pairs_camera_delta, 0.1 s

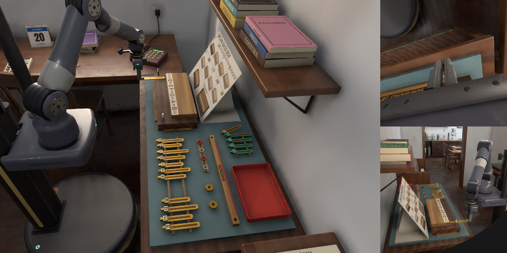R -269 -263 1383, -4 74 67, -13 -67 73, 7. Base. Camera 830, 4 -73 -68

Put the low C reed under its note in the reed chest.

position x=+22 y=-1 z=+3 rotation rx=+0.0 ry=+0.1 rz=+0.0 grip=-7 | base forward=+0 left=+0 turn_left=+0.0
